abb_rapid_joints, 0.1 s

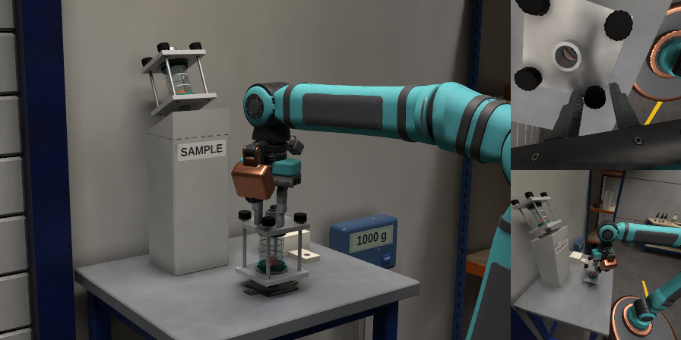R joints -29 -17 109 0 87 -111, 428 202 161, 1 0 -100, -64 -77 -1, 35. Camera -888 584 529, 95 -25 -19, -26 -97 1
MoveAbsJ [-28.9,-17.3,109.5,0.0,87.3,-111.4], vmax, fine, tool0;
g_MoveTo 35.2;

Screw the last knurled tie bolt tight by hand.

MoveAbsJ [-28.9,-17.1,109.3,-0.1,87.8,-145.8], vmax, fine, tool0;
